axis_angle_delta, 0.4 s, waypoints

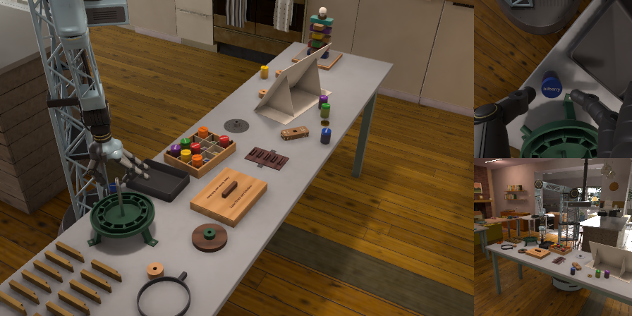R 52 -449 94, 5 -1 -100, 100 -6 6, 57, tips 0 -41 176, 30 121 160, 0 39 178, -30 123 159. Base. Camera 184 -1881 1194, 18 79 -59, 98 -21 1

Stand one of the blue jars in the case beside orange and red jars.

position: 0.2 -0.2 -1.4; gripper: 4.7; thumb: 0.0 0.5 0.0; index: 0.0 0.3 -0.3; middle: 0.0 -0.5 0.0; ring: 0.0 0.2 -0.2
base: 0.0 0.0 0.0
